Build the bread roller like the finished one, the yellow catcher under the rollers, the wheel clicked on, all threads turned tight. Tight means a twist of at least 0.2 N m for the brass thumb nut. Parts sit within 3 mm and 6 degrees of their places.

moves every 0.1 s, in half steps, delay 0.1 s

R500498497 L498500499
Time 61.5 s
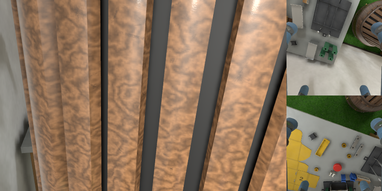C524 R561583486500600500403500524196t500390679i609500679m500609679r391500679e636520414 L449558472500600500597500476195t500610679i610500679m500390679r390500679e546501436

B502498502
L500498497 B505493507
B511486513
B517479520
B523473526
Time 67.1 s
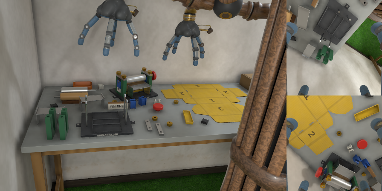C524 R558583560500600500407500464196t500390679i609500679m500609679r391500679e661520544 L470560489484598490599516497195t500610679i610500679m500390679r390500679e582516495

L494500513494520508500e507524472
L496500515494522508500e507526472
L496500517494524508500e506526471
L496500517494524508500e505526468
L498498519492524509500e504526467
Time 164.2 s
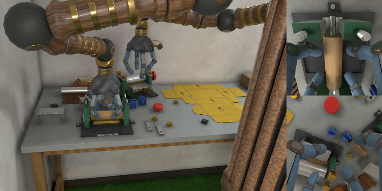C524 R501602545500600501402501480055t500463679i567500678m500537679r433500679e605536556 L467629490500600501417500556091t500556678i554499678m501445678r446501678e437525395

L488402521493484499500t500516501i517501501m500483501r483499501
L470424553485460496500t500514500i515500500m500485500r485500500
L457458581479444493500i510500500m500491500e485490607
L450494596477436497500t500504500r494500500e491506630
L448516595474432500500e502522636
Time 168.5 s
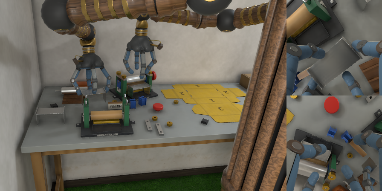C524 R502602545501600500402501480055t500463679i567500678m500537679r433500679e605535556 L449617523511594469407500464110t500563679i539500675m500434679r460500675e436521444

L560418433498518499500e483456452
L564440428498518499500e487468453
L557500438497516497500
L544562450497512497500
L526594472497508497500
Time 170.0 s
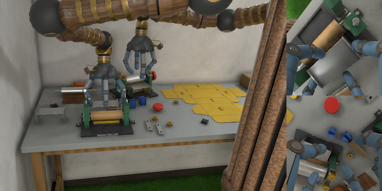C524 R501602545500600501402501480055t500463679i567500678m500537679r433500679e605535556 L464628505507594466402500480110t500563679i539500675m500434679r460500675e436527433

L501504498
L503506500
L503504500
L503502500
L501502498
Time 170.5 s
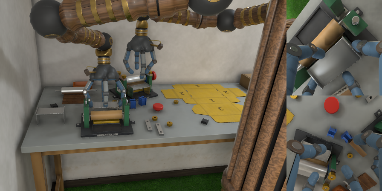C524 R501602545500600501402501480055t500463679i567500678m500537679r433500679e605535556 L464630505507594466402500480110t500563679i539500675m500434679r460500675e436528433

L503504497
hold
L503498500
hold
hold
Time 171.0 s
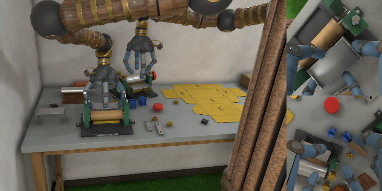C524 R501602545500600501402501480055t500463679i567500678m500537679r433500679e605535556 L464631505507594466402500480110t500563679i539500675m500434679r460500675e436529433

Lt500488498m500517497
Lt500496499m500506499
Lt500501500i501500500m500499500r499500500
Lt500501500i502500500m500499500r498500500
Lt500502500i503500500m500499500r497500500
Lt500502500i503500500m500498500r497500500
Lt500506500i509500501m500495500r492500501
Lt500510500i522500503m500490500r478500503
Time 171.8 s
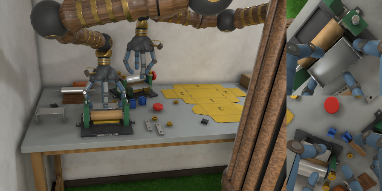C524 R501602545500600501402501480055t500463679i567500678m500537679r433500679e605535556 L464631505507594466402500480122t500570679i546500675m500428679r454500675e436529433

Lt500514500i531500504m500486500r470500504
Lt500508500i525500503m500491500r475500503
Lt500502500i515500501m500497500r485500501
Lt500497500m500502500
L501496498i503500500m500503500
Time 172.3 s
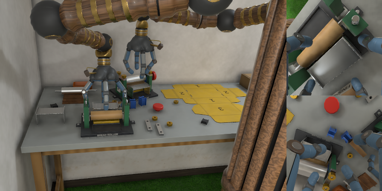C524 R501602545500600501402501480055t500463679i567500678m500537679r433500679e605535556 L464631505507594466402500480140t500578679i575500679m500419679r425500679e436529433

L501478498m500504500
L501456498r499500500
L500426497
L488404495e488444490
L455410486500500503500m500501500
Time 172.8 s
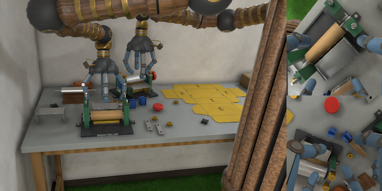C524 R502602545500600501402501480055t500463679i567500678m500537679r433500679e605536556 L461614504506594467402499480135t500577679i576500679m500422679r424500679e434520430

L418428479498500506500
L394454475496502507500
L384474471498502509500e495466478
L379490470498502509500e497472482
L381502472497502510500e499488492
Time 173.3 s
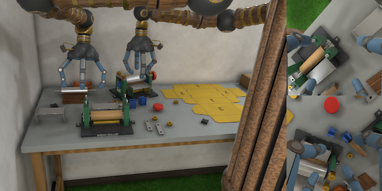C524 R501602545500600501402501480055t500463679i567500678m500537679r433500679e605536556 L430605497500594465402493481135t500577679i576500679m500423679r424500679e432509422

L388528472498502512500e501508496
L401558475500502510500e502528507
L421576479498502509500e504542517
L443582487e506548521
L469568493501500506500
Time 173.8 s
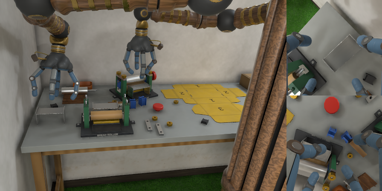C524 R501602545500600501402501480055t500463679i567500678m500537679r433500679e606536556 L408621492495593463402488482134t500577679i576500679m500423679r424500679e433515422

L488546495
L498522496
hold
hold
hold
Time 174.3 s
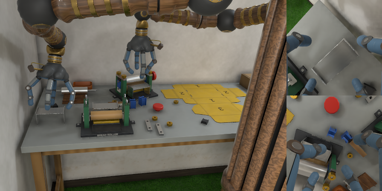C524 R502602545500600501402501480055t500463679i567500678m500537679r433500679e606536556 L406627491493593464403486482134t500577679i576500679m500423679r424500679e433519423

L503506503500502503500
L505512504
L504520501
L503526500
L503528500
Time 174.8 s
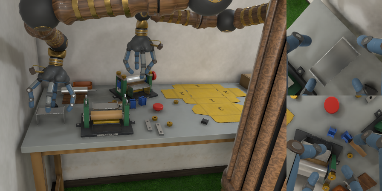C524 R501602545500600501402501480055t500463679i567500678m500537679r433500679e606536556 L406632492492593464403485483134t500577679i576500679m500423679r424500679e434522424

L503524500
L503514500
hold
hold
L503496497
hold
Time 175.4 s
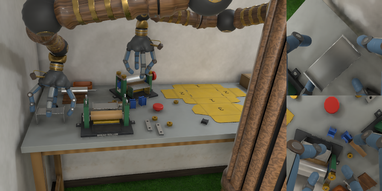C524 R502602545500600501402501480055t500463679i567500678m500537679r433500679e606536556 L406636492492593464403485483134t500577679i576500679m500423679r424500679e434525425

hold
hold
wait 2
R501504496500488497500t500503500i495500500m500497500r506500499 Lt500495500i495500500m500505500r505500500
R499512492501474496500i489500500r511500499 Lt500489500i489500500m500511500r511500500
R496522486501458493500t500502500i488500500r512500500 Lt500488500i488500500m500512500r512500500
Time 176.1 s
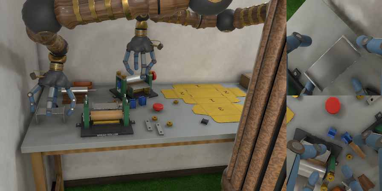C524 R501603545502600501404502471050t500465679i562500679m500535679r438500679e604535555 L406636492492593464403485483125t500572679i572500679m500427679r428500679e434525425

R493528484499442489500i488500500r512500500 Lt500488500i488500500m500512500r512500500
R490534481499430486500i488500500r511500500e448486472 Lt500501500i488500500m500506500r512500500
R490538481497426485500i489500500r512500500e446486468 Li488500500m500500499r512500500
R489538478494424485500i489500500r511500500e444492464 Lt500498500i497500500m500501500r503500500
R489538478491424485500i488500500r512500500e443498459 Lt500490499i496500499m500507499r504500499
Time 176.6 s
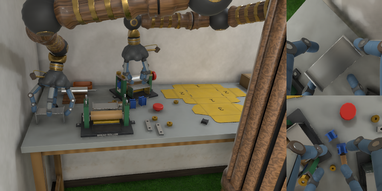C524 R498613540515599503443511419049t500466679i545500679m500534679r455500679e592533548 L406636492492593464403485483116t500568679i555500679m500433679r445500679e434525425

R491542480490424484500t500501500i499500500m500499500r501500500e443502453 Lt500486498i491500497m500515498r509500497
R491546480488424483500t500504498i497500498m500494497r503500498e441506446 Lt500485497i486500496m500521497r514500496
R490548481487430484500t500499500i498500500m500501500r502500500e443510443 Lm500521496
R491546482487440487500t500499501m500502501r504500501e452512445 Lt500484497i491500498m499524496r509500498
R496534486491456492500t500498501i497500501
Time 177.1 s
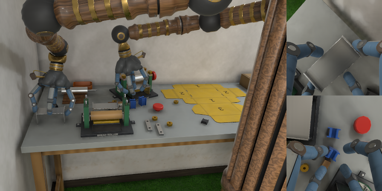C524 R495626535528596505507503400048t500466679i538500678m500533678r462500679e578535535 L406636492492593464403485483112t500564679i542500675m500433679r458500675e434525425

R499522492494472495500i496500500r504500500 L504492498i497500499r503500499
R503510497498486499500 L507476498502496501500
L511456496503488505500e495478491
L525434492510472510500e493468468
R503496497500500500500 L539420488515454513500e494468448
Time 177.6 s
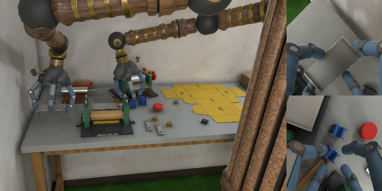C524 R495630534529595506521500402049t500466679i535500678m500534679r465500679e576536533 L409628491492594466406482472112t500564679i539500674m499433679r461500674e433519420

L547422484520438514500i501500500m501523496r499500500e498478433
L554432482521430515500e502488432
R503498500 L556438482523426513500e506494427
L558442483522424511500e510502425
L558442483522422508500e513508431
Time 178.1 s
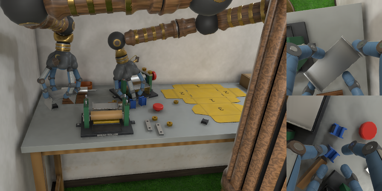C524 R495630534530595506521500402049t500466679i535500678m500534679r465500679e576536532 L422609487495598482446482418112t500564679i540500674m500433679r460500674e434515399

L558442483520422504500e516512430
L559442482520422501500e518514437
L559444482520422498500e521518437
L558452483520422498500e524524437
L558462483519420495500e527534442
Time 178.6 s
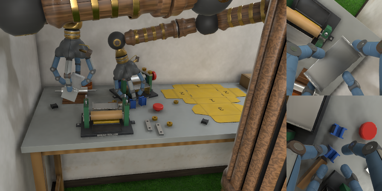C524 R495629534529595506521500402049t500466679i535500678m500534679r465500679e576536532 L438595483498600500517500402112t500564679i540500674m500433679r460500674e440518379

L558474483518420491500e530544445
L558486483519422487500e536550444
L558496483517422486500
L556502482516426484500
L543504486511444486500e536548462
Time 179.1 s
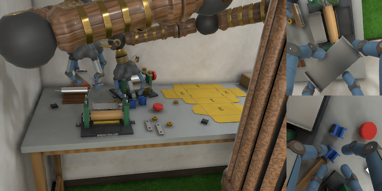C524 R495629534529595506521500402049t500466679i535500678m500534679r465500679e576536532 L453592480503598517580508441112t500564679i540500674m500433679r460500674e451532364

L528504492509464489500e510476472
L522506495506472492500e485400480
L521506494505474491500e480376486
L522504492505476491500e488394490
L525508489508470491500e496406492
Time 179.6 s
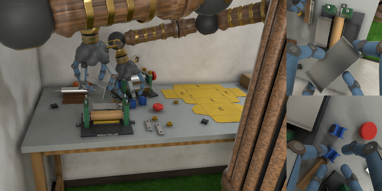C524 R495630534530595506521500402049t500466679i535500678m500534679r465500679e576536532 L459594478504597524595504468112t500564679i540500674m500433679r460500674e450512358

L537524486511452483500e500400497
L547546484513440477500e503422497
L542576483511446478500e503490500
Re494500492 L533602488508460484500e499544502
Re494500492 L518612494505478491500e484542526
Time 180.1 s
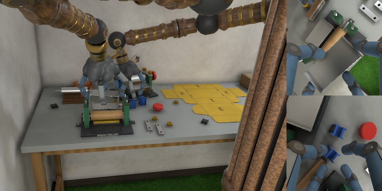C524 R495629534529595506521500402049t500466679i535500678m500534679r465500679e576536532 L469611476507593536598488514112t500564679i540500674m500433679r460500674e450503357

L508604496501492496500e472522547
L503576497e479522537
L503546497e493526512
L503518497e496514507
Le497502503
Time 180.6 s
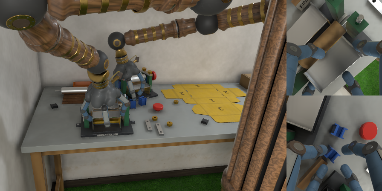C524 R495630534529595506521500402049t500466679i535500678m500534679r465500679e576536532 L470630475507593536597486517112t500564679i540500674m500433679r460500674e447509363

hold
L504498498
hold
L506502499
L507502498
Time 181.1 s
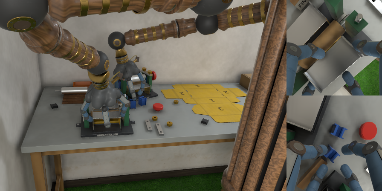C524 R495629534529595506521500402049t500466679i535500678m500534679r465500679e576536532 L470630475507593536598486517112t500564679i540500674m500433679r460500674e447510363

L505502497
L504502498
L503502500
L503502500m502523496e495498509
L503502500e495498509
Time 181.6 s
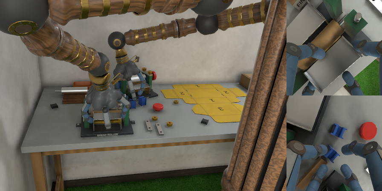C524 R495629534529595506521500402049t500466679i535500678m500534679r465500679e576536532 L471631475507593536598486517112t500564679i540500674m500433679r460500674e447511363

L503502500e498504506
L503504500e497504503
L501502498m499523496e499504502
L501500498e497500503
Le497500503
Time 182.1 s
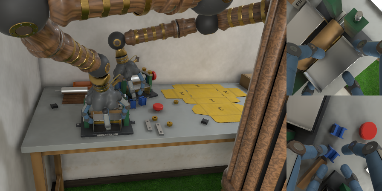C524 R495630534529595506521500402049t500466679i535500678m500534679r465500679e576536532 L471632475507593536598486517112t500564679i540500674m501433679r460500674e447512363

hold
hold
Rr503500500
hold
Rr507500497
Rr507500497
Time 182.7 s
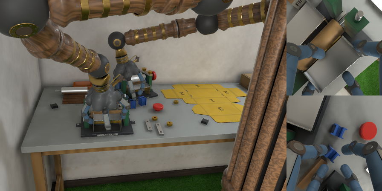C524 R495629534529595506521500402049t500466679i535500678m500534679r469500678e576536532 L471632475507593536598486517112t500564679i540500674m501433679r460500674e447513363

Rr507500497
Rr507500497
Rr507500497
Rr507500496
Rr507500496
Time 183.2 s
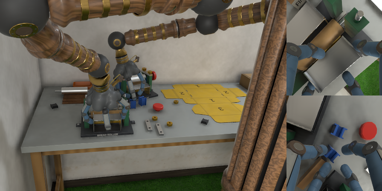C524 R495629534529595506521500402049t500466679i535500678m500534679r480500673e576536532 L471632475507593536598486517112t500564679i540500674m501433679r460500674e447513363

Rr507500496
Rr507500496
Rr507500496
Rr503500500
Rr506500495
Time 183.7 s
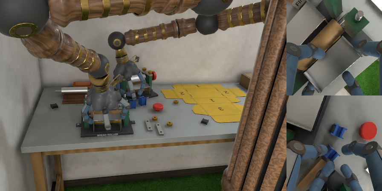C524 R495629534529595506521500402049t500466679i535500678m500534679r489500668e576536532 L471632475507593536598486517112t500564679i540500674m501433679r460500674e447513363

Rr506500495
Rr506500495
Rr506500495
Rr506500495
Rr506500495
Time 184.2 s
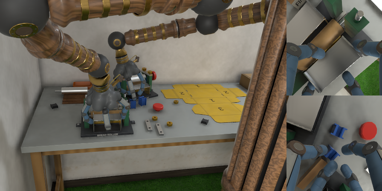C524 R495629534529595506521500402049t500466679i535500678m500534679r498500660e576536532 L471632475507593536598486517112t500564679i540500674m501433679r460500674e447513363

Rr506500495
Rr506500495
Rr505500495
Rr505500495
Rr505500494
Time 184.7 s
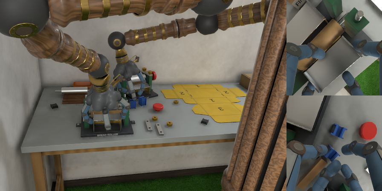C524 R495629534529595506521500402049t500466679i535500678m500534679r506500653e576536532 L471632475507593536598486517112t500564679i540500674m501433679r460500674e447513363

Rr505500494
Rr503500499
Rr505500494
Rr505500494
hold
